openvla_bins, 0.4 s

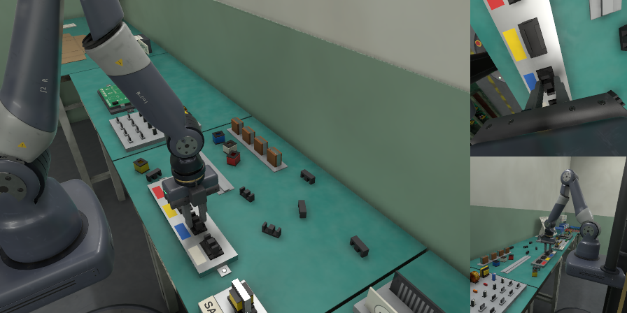R -90 142 810, 4 81 58, 87 -32 38, 24. Base. Camera 618, -5 -82 -58

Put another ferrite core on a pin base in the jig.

127 121 123 128 128 128 55 128 128 128
